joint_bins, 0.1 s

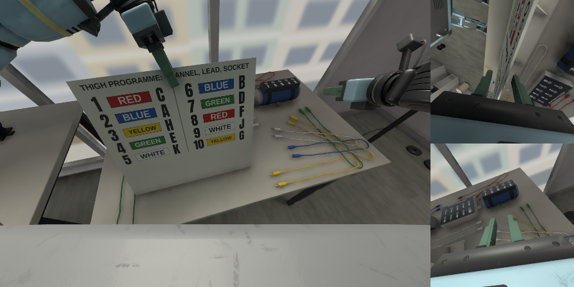R joints -8 111 31 124 50 -42 -110, 564 -354 1046, 81 6 -58, 8 -100 0, 25. L joints 127 28 -78 79 122 -101 -12, 506 99 1116, -27 -35 -90, 90 25 -37, 42. Torso joints 406. Base. Head 0 54. Camera 187 0 1301, 59 0 -81, 0 -100 0

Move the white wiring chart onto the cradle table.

128 128 128 128 128 128 128 57 128 128 128 128 128 128 128 84 128 128 128 128 128 128
